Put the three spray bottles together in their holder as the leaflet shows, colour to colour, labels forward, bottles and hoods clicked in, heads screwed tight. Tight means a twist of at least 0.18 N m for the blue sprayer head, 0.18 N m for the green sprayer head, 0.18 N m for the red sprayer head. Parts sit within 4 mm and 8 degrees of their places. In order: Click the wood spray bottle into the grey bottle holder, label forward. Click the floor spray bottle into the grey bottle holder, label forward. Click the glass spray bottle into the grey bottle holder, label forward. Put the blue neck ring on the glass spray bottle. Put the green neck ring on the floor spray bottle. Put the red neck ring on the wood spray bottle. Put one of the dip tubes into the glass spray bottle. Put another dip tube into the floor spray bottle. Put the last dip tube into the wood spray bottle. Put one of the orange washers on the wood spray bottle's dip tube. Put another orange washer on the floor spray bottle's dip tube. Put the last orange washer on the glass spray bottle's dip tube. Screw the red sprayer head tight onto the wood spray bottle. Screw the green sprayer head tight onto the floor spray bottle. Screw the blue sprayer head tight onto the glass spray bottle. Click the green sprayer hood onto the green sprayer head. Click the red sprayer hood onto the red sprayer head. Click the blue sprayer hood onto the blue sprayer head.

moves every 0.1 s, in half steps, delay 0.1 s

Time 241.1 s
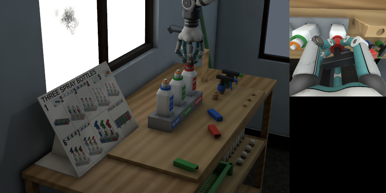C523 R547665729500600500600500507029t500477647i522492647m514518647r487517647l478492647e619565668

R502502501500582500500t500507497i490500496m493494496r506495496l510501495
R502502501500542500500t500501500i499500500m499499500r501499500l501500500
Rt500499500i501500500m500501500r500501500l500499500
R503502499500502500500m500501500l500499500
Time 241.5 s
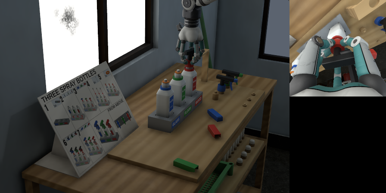C523 R547665729500600500588500452030t500476647i523492647m514518647r486518647l477492647e619565668

Rt500499500i500499500m500501500r500501500l500499500
Rt500499500i501499500l499499500
Rt500495499i504498499m502503499r498503499l496499499
Rt500492499i508497499m506508499r494509499l492498499
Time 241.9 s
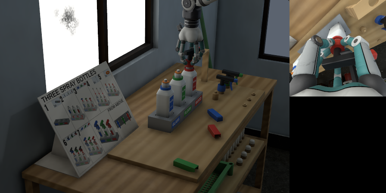C523 R547666729500600500588500452033t500474647i524492647m515519648r486519647l475491647e619565668

Rt500490500i510497500m507510499r492511499l490498499
Rr494509500l492498500
hold
hold
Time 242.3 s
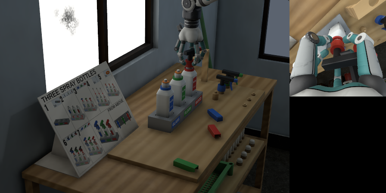C523 R547666729500600500588500452055t500464647i533489647m521528646r479528646l467489646e619565668

Ri501500500
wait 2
R501490498
R499482497
R497466495
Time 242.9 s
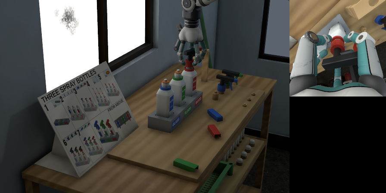C523 R547665729500600500588500452058t500463647i535489647m522530646r478530646l465488647e619564668

R497452495
R499440496500496500500
R501438498500484500500
R500454500500448500500
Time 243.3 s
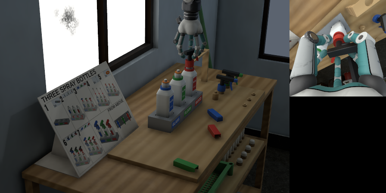C523 R546656728500600500588500453058t500463647i535489647m522530646r478530646l465488647e621562666

R500476500500414500500
R502490501500402500500
R503496499498400499500
R503498499498398499500
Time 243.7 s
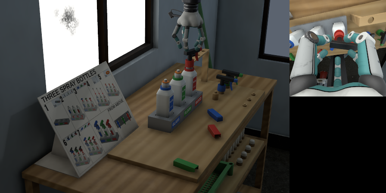C523 R546649728500600500600500506058t500463647i535489647m522530646r478530646l465488647e622561665

R502498501500398500500
R504498501500398500500
R504498499500398500500
R503498499500398500500
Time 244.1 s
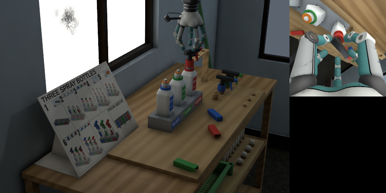C523 R546649728501600500558500581058t500463647i535489647m522530646r478530646l465488647e622561665

R502498501500398500500
R502498501500400500500
R503498499500400500500
R503498499498398499500
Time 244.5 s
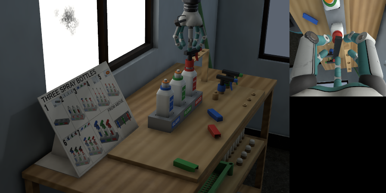C523 R546649728500600500494500600058t500463647i535489647m522530646r478530646l465488647e622561665

R503498499498398499500
R502500501500398500500
R502498501500398500500
R503498499500398500500
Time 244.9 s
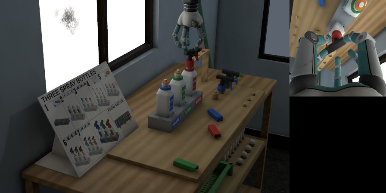C523 R546649728500600500425500567058t500463647i535489647m522530646r478530646l465488647e622561665

R503498499500398500500
R502498501500400500500
R502498501500400500500
R503498499500398500500
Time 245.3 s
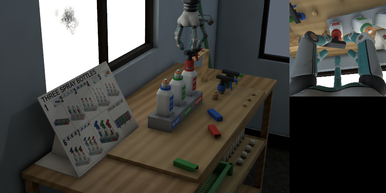C523 R546649728500600500401500486058t500463647i535489647m522530646r478530646l465488647e622561665

R503498499500398500500
R503498499500398500500
R502498501500398500500
R502498501500402500500
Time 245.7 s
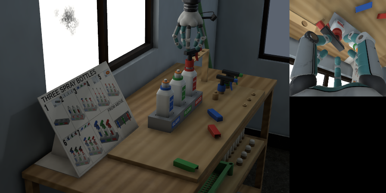C523 R546649728500600500433500426058t500463647i535489647m522530646r478530646l465488647e622561665

R503506499500430500500
R503514499500464500500
R503532499
R502552501500498500500
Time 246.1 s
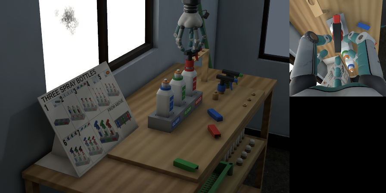C523 R546651728500600500480500402058t500463647i535489647m522530646r478530646l465488647e621561665

R503558503
R507552504t500502500i499500500l501500500
R509536505t500505500i495502500m497497500r502497500l504502500
R508520502t500508500i492503500m495494500r504494500l507503500
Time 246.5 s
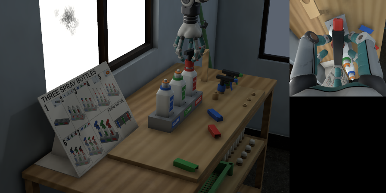C523 R546663729501600500481500402058t500464647i535489647m522530646r478530646l465488647e619564667

R504508501t500510500i490503500m494492500r506492500l510503500
R502504501t500511500i489503500m493491500r507491500l511503500
Rt500511500i489504500m493491500r507491500l511503500
R503498499t500504500i490504500m493490500r507491500l511504500
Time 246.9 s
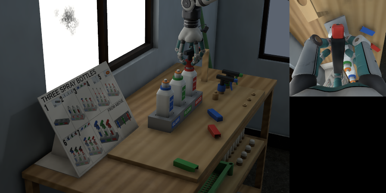C523 R547666729500600500481500402038t500475647i525492647m516522647r483523646l474492647e619565668

Rt500499499i500500499m500500499r499500500l503501500
Rt500507496i492502495m497495496r504495496l506502496
R503502499500502500500t500512495i486505492m493490493r507491493l511504493
R503500499500536500500r508490494l511504493
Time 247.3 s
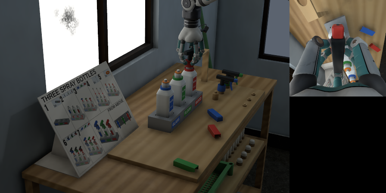C523 R547666729500600500481500402033t500476647i523492648m514520647r485520647l478492648e619565668

R503498499499578502500t500511495i485505493m492489494r508489494l512504493
R503498499499598502500t500512495i484506492m491487493r509488493l514504493
R501498498500604500500t500512494i483506491m490487492r509487492l515504492
R501498498500604500500r510487492
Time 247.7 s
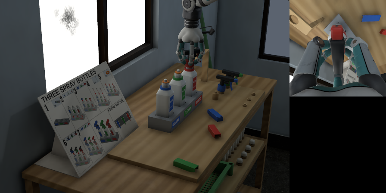C523 R547666729500600500437500422031t500478647i522493647m514519647r486520647l479494647e619565668

R501498498500604500500
R501498498500604500500
R501498498499604502500
R501498498501604503500
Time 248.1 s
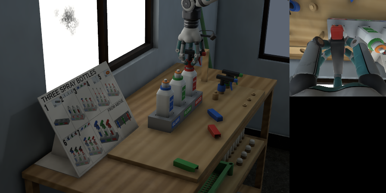C523 R547666729501600500400501491031t500478647i522493647m514519646r486520646l479493646e619565668

R502498501502604501500
R502498501500604500500
R502500501500604500500
R502500501500604500500l515503492
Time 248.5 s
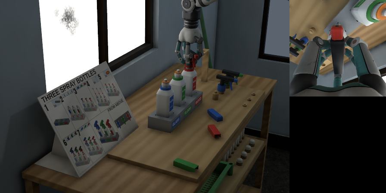C523 R547666729500600500424500565031t500478647i522493647m514519646r486520646l479494646e619565668

R503498499500604500500
R502500501502604501500
R502500501502604501500
R503498499500604500500
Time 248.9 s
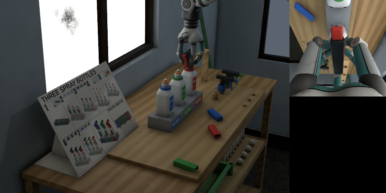C523 R547666729500600500504500600031t500478647i522493647m514519646r486520646l479494646e619565668

R502498501500604500500
R502500501502604501500
R504500499502604501500i484507491l516502492
R504500499500604500500
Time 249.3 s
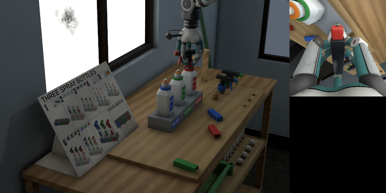C523 R547667729500600500574500567031t500478647i522493647m514519646r486520646l479494646e619565668

R502498501500604500500
R502500501500604500500
R503500499500604500500
R503498499500602500500t500511495i485506492l515502493
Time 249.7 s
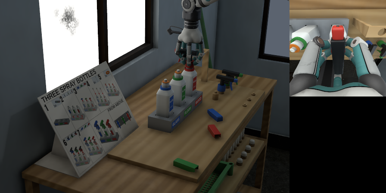C523 R547667729500600500600500504031t500478647i522493647m513519646r486520646l479493646e619565668

R503498499500576500500t500505498i493503497m496494497r505494497l507501497
R503498499500534500500t500499500i499500500m500500501r500500501l500501500
Ri501500500m500501500r500501500l499500500
Rm500501500
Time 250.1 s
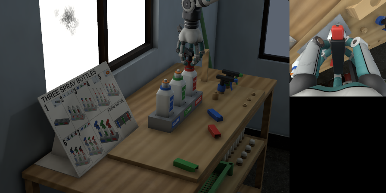C523 R547667729500600500588500452032t500477647i523493647m514520647r485520647l478493647e619565668

R502500501t500500499i501500499m500501499r500500499l500499499
Rt500499499m501501499r499501499l499499499
Rt500494499i505499499m503504499r497504499l495498499
Rt500489500i509497500m505507500r494508500l491497500
Rt500489500i510497500m507509500r493509500l490497500
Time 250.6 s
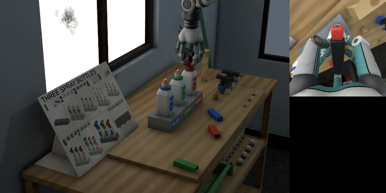C523 R547667729500600500588500452038t500474646i525492647m515522646r484522646l476492646e619565668

Rt500492500i508497500l492497500
Rm503503500r498503500l495498500
Rt500499500r500500501
Rr501499500
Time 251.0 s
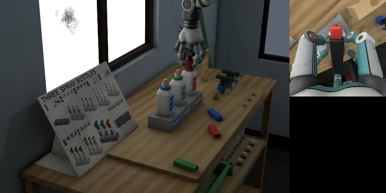C523 R547667729500600500588500452059t500463646i535489646m522530646r478531646l466489646e619565668

hold
hold
R503492497
R504482495
R504466493
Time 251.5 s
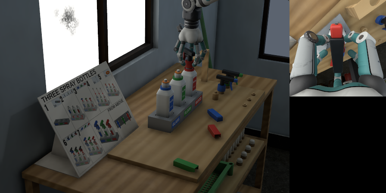C523 R547666729500600500588500452058t500463646i535488646m522530646r478530646l465488646e619565668

R506452494
R506440495500496500500
R503438499500484500500
R503454499500448500500
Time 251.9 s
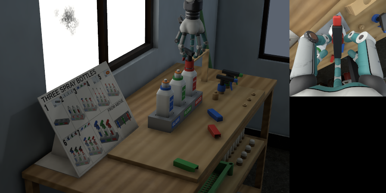C523 R548655728500600500589500454058t500463646i535488646m522530646r478530646l465488646e622561665

R503474499498414499500
R502488501498402499500
R502496501500400500500
R503498499500398500500
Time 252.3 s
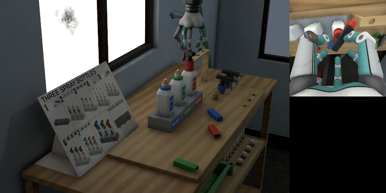C523 R548650728500600500599500516058t500463646i535488646m522530646r478530646l465488646e623560664

R503498499500398500500
R502498501500398500500
R502498501500398500500
R503498499500398500500
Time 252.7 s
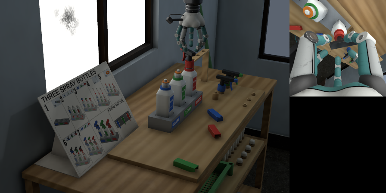C523 R548650728500600500558500581058t500463646i535488646m522530646r478530646l465488646e623560664

R503498499500398500500
R502498501500398500500
R502498501500398500500
R503500499500398500500
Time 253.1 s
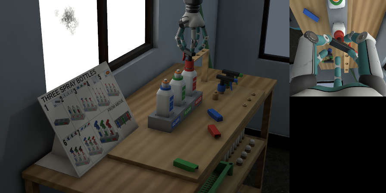C523 R548650728500600500484500599058t500463646i535488646m522530646r478530646l465488646e623560664

R503498499500398500500
R502498501500400500500
R502498501500400500500
R503498499498398499500
